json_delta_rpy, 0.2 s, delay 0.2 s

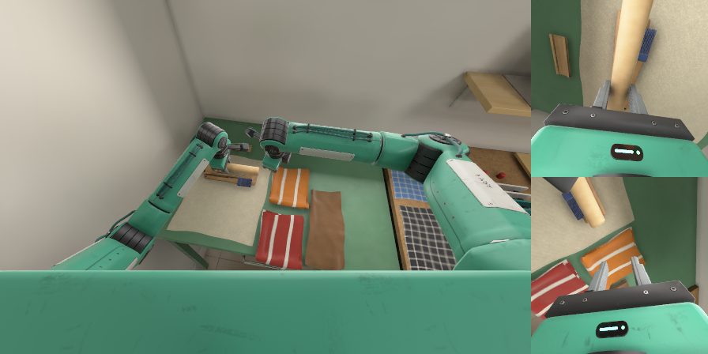R 583 -41 932, 30 -8 -95, 86 -40 31, 44. L 627 155 858, 20 -4 -98, -96 18 -21, 33. Base. Head 0 55. Camera 128 0 1505, 57 0 -82, 0 -100 0

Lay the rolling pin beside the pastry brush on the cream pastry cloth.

{"left": {"position": {"x": -20.8, "y": 3.4, "z": -13.6}, "grip": 0.23}}
